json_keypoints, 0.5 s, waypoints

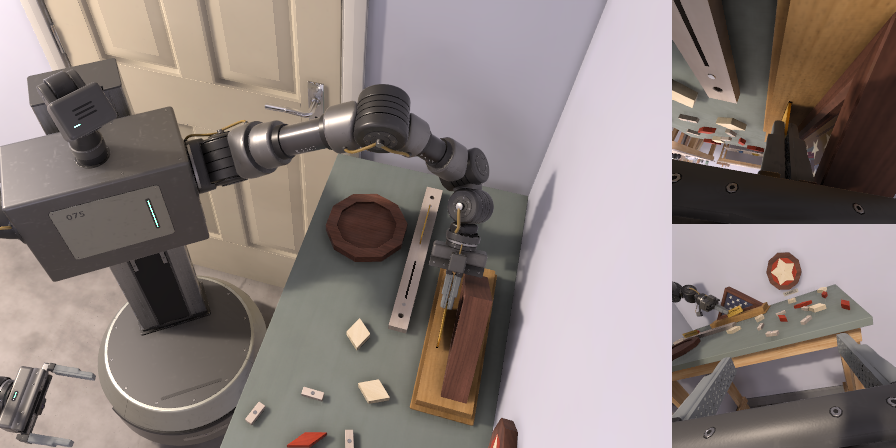R 470 -139 103, 46 89 -7, 88 -47 -11, 110. L 483 609 68, 56 -41 -72, 59 81 0, 2. Base. Camera 1008 168 1232, -55 20 -81, 34 94 0
{"right": {"points": [415.1, -245.1, 111.6, 413.2, -108.6, 110.4, 527.4, -169.1, 96.1]}, "left": {"points": [415.3, 658.2, 154.2, 489.4, 618.3, 68.0, 476.4, 600.3, 68.0]}, "base": [0.0, 0.0, 0.000]}

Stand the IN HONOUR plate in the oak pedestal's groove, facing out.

{"right": {"points": [415.0, -244.8, 111.7, 413.1, -108.4, 110.4, 527.3, -168.8, 96.2]}, "left": {"points": [415.5, 658.0, 151.1, 489.1, 617.1, 65.0, 477.4, 600.8, 65.0]}}
